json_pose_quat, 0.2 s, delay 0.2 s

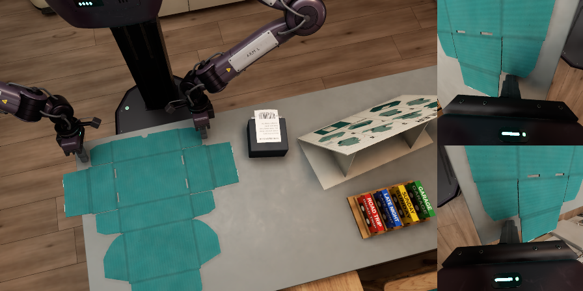R 366 -206 15, 43 1 -90, 90 7 43, 0. L 337 194 15, 42 5 -90, -90 -6 -43, 0. Base. Camera 741 189 1075, -32 4 -95, 13 99 0
{"right": {"position": [0.366, -0.206, 0.015], "rotation": [0.157, 0.666, 0.713, 0.153], "gripper": 0.000}, "left": {"position": [0.337, 0.194, 0.015], "rotation": [0.169, -0.714, 0.665, -0.140], "gripper": 0.000}, "base": [0.000, 0.000, 0.000]}

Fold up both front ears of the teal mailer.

{"right": {"position": [0.365, -0.197, 0.011], "rotation": [0.145, 0.665, 0.715, 0.159]}, "left": {"position": [0.339, 0.188, 0.012], "rotation": [0.160, -0.716, 0.663, -0.147]}}
